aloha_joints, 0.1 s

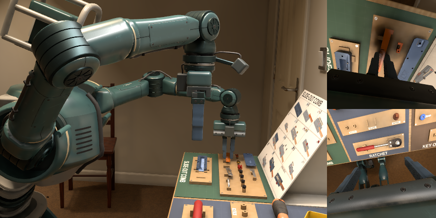R joints 144 39 -117 95 -50 98 -132, 414 -202 251, 0 0 -100, 0 -100 0, 110. L joints 107 51 -112 77 102 -84 -70, 536 355 29, 0 0 -100, 100 -6 0, 13. Torso joints 257. Base. Camera 403 -1007 432, -7 98 -18, 100 8 2
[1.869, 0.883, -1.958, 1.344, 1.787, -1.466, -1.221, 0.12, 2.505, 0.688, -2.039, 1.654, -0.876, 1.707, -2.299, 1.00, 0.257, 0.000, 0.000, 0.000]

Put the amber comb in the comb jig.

[1.885, 0.886, -1.951, 1.358, 1.789, -1.485, -1.209, 0.00, 2.506, 0.689, -2.039, 1.656, -0.876, 1.706, -2.299, 1.00, 0.257, 0.000, 0.000, 0.000]
